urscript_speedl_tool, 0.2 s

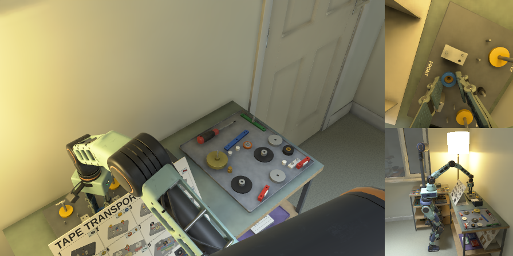R -291 991 652, 0 100 1, -98 0 22, 33. Base. Camera 1056, 0 70 72, 100 0 0

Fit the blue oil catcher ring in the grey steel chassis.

speedl(in_tool([0.002, 0.002, 0.016, 0.00, 0.00, 0.00]), a=5)
rq_move(204)
set_base([0.000, 0.000, 0.00])
